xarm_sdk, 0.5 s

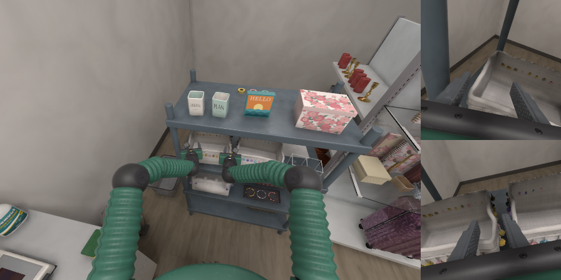R 756 -115 218, 91 -12 -39, -13 -99 0, 41. L 788 111 219, 91 10 -39, 11 -99 0, 72. Base. Head 0 45. Camera 117 0 932, 71 0 -71, 0 -100 0
right.set_servo_cartesian([755.7, -115.1, 218.3, -179.6, -67.0, -7.8])
right.set_gripper_position(317)
left.set_servo_cartesian([788.4, 110.5, 219.0, 179.8, -66.9, 6.5])
left.set_gripper_position(553)
base.move(0.0, 0.0, 0.0)
head.move(0.0, 44.6)

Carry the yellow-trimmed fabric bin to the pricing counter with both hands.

right.set_servo_cartesian([826.5, -124.3, 205.6, -179.9, -66.4, -7.7])
left.set_servo_cartesian([859.5, 119.5, 205.2, 180.1, -66.2, 6.3])
base.move(0.0, -0.1, 0.0)
head.move(0.1, 44.7)
